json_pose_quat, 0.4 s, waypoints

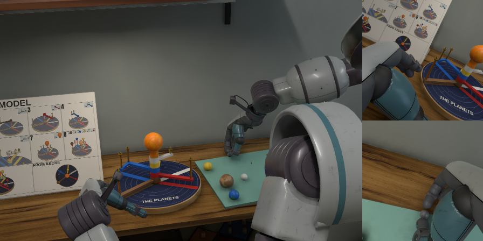R 746 140 14, -28 34 -90, 95 -3 -31, 10, tips 25 37 134, 26 80 136, 9 55 93. L 418 533 103, 48 -63 -61, -82 -57 -5, 119, tips 21 14 152, 30 -130 154, 6 -130 155. Base. Camera -573 572 757, 90 -18 -40, -20 -98 -2
{"right": {"position": [0.746, 0.140, 0.014], "rotation": [0.227, -0.717, -0.659, -0.014], "gripper": 0.010, "thumb": [0.025, 0.037, 0.134], "index": [0.026, 0.080, 0.136], "middle": [0.009, 0.055, 0.093]}, "left": {"position": [0.418, 0.533, 0.103], "rotation": [0.184, 0.788, -0.428, 0.402], "gripper": 0.119, "thumb": [0.021, 0.014, 0.152], "index": [0.030, -0.130, 0.154], "middle": [0.006, -0.130, 0.155]}, "base": [0.000, 0.000, 0.000]}

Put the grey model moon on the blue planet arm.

{"right": {"position": [0.747, 0.140, 0.006], "rotation": [0.231, -0.718, -0.656, -0.015], "thumb": [0.025, 0.036, 0.134], "middle": [0.009, 0.054, 0.093]}, "left": {"thumb": [0.021, 0.013, 0.152], "middle": [0.006, -0.130, 0.154]}}
